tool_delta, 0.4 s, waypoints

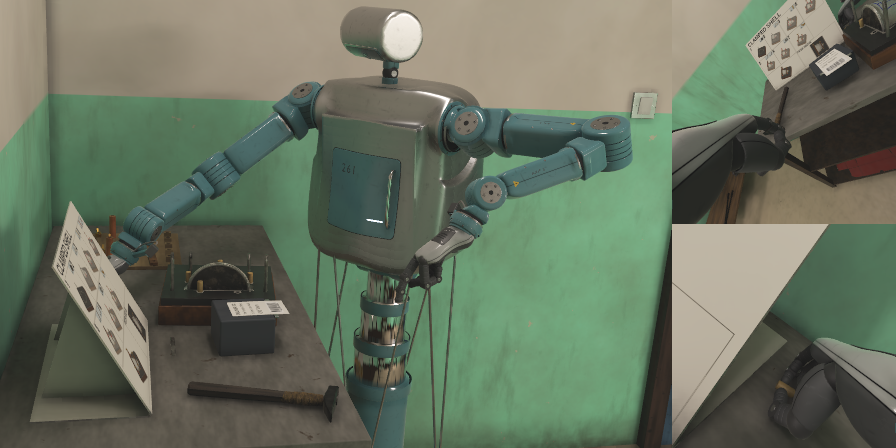R -466 700 1722, 9 97 -23, -93 -1 -38, 0, tips 18 34 106, 19 56 108, 6 42 63. L 211 547 1556, 0 100 0, 83 0 55, 0, tips 33 -78 95, 29 -110 121, 5 -40 64. Base. Camera 1535, 2 26 97, 100 -6 0

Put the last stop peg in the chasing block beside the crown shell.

R499492458502501494500t500502499i500498499m500499500 L500500500t500500500i500500500m500500500 B500500500
